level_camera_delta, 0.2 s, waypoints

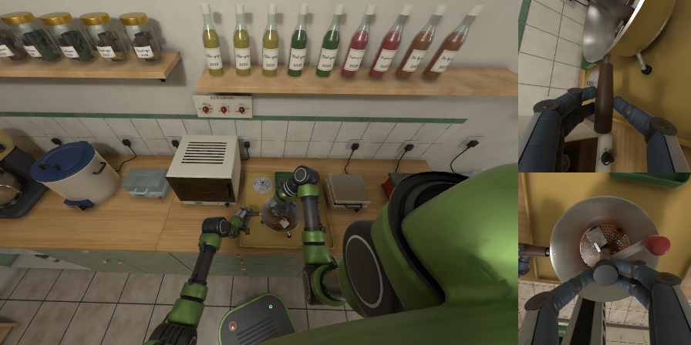R 105 780 410, 0 100 1, 98 0 21, 26, tips 0 -23 143, 12 22 146, -12 19 145. L -51 841 410, 52 44 73, -2 86 -50, 17, tips 0 18 145, 12 -17 146, -12 -15 146. Base. Camera 1824, 0 78 62, 100 0 0

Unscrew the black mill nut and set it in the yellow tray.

R499499500500549501504t500498500i500501500m500501500 L501499500500500500485t500489496i500510497m500507497 B500500500
